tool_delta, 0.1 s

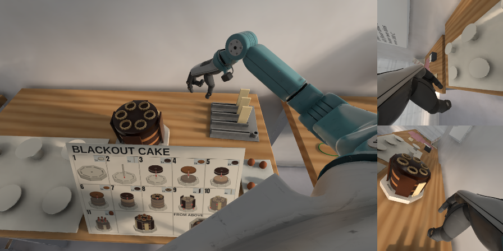R 39 457 508, -3 100 -5, -87 0 49, 30, tips 15 15 124, 15 78 125, 7 44 74. L -576 432 96, -34 87 -36, 72 -1 -70, 21, tips 15 -22 124, 16 -72 126, 6 -43 74. Base. Head -31 52. Camera 1484, 0 79 61, 100 0 0

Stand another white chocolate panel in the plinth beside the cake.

R464456500499480486501t500500500i500500500m500500499 L500500500500500500501t500500500i500500500m500499500 B500500500
